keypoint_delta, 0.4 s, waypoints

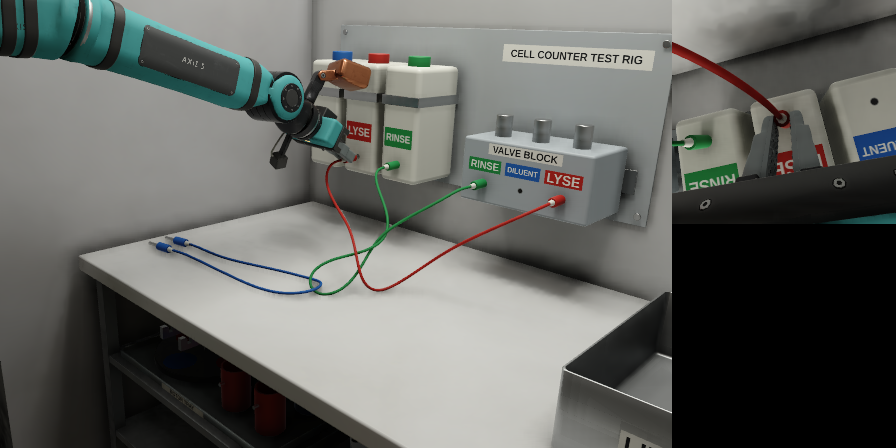R 23 243 1238, 56 55 61, -72 -3 69, 14. Camera 421, 1 30 95, 100 -3 0

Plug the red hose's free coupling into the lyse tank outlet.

R517503504481496523501492504
